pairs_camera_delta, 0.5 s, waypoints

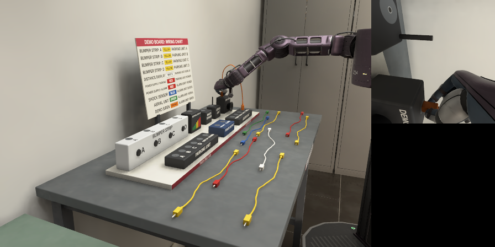R 197 -159 1670, 27 42 87, -88 -25 40, 0, tips 9 33 103, 13 51 107, 6 37 53, -8 36 47, -18 35 43. Base. Camera 396, -1 -97 -26

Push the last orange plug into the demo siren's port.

position x=-3 y=-3 z=+3 rotation rx=-0.1 ry=+0.0 rz=+0.0 grip=+1 thumb thumb_x=+0 thumb_y=-3 thumb_z=+0 index index_x=+0 index_y=+3 index_z=+0 middle middle_x=+0 middle_y=+0 middle_z=+0 ring ring_x=+0 ring_y=-1 ring_z=+0 little little_x=+1 little_y=-1 little_z=+1 | base forward=+0 left=+0 turn_left=+0.0
